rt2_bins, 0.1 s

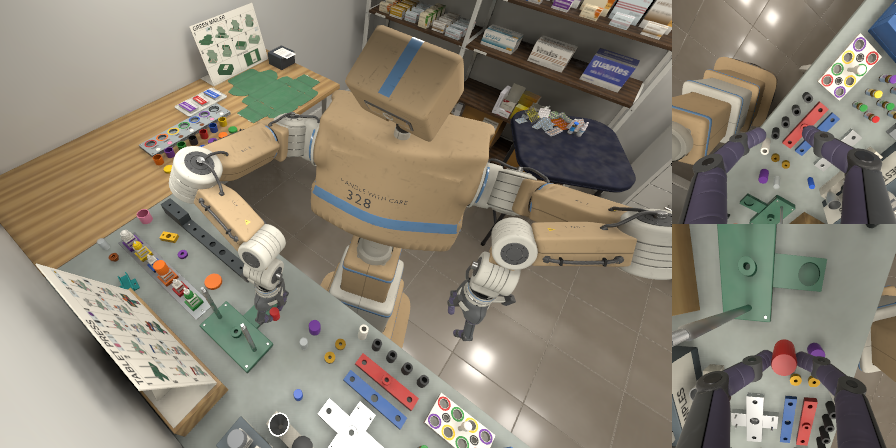R 376 -199 193, 1 0 -100, -96 29 -1, 20, tips 0 -18 146, 0 18 146. L 286 246 301, 0 0 -100, 93 36 0, 37, tips 0 27 146, 0 -27 147. Base. Camera 676 43 1081, -58 -16 -80, -32 95 4

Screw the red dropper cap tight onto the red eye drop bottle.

0 119 110 132 128 128 152 244 128 128 128 128 128 128 128 128 128 128 128 128 179 128 128 128 128 128 128 128 128 128
